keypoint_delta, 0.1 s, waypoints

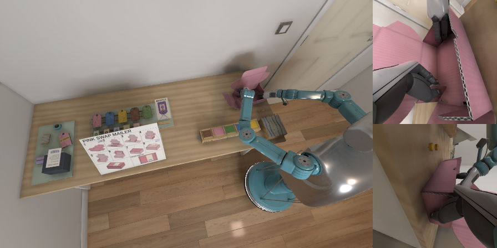R 618 1130 785, -17 70 70, -98 -4 -21, 4, tips 11 43 123, 21 61 124, 4 64 124. L 435 1119 754, -30 93 22, -59 0 -81, 0, tips 13 -39 123, 20 -51 125, 3 -51 124. Base. Camera 1151, 2 91 41, 100 -2 0

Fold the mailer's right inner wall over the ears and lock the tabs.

R500521501496496503505497504t506514495i500498499m500499499 L501502502501501500501501500t506470485i499521489m502509495 B500500500
